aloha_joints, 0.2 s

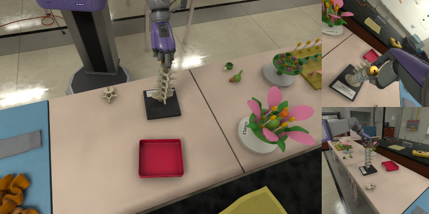R joints -52 96 136 -23 -67 41, 535 522 1067, -1 -1 -100, 97 24 -1, 25, tips 15 27 121, 24 67 123, 6 68 122, -8 28 68, -17 30 59. Torso joints 705. Base. Camera 1023 483 1551, -51 4 -86, -1 100 6
[-0.899, 1.677, 0.136, -0.407, -1.176, 0.713, 0.27, 0.015, 0.027, 0.121, 0.024, 0.067, 0.123, 0.006, 0.068, 0.122, -0.008, 0.028, 0.068, -0.017, 0.030, 0.059, 0.705, 0.000, 0.000, 0.000]

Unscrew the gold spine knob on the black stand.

[-0.798, 1.680, 0.123, 0.007, -1.032, -0.008, 0.10, 0.017, 0.036, 0.119, 0.023, 0.055, 0.121, 0.006, 0.064, 0.121, -0.008, 0.028, 0.065, -0.017, 0.031, 0.058, 0.705, 0.000, 0.000, 0.000]
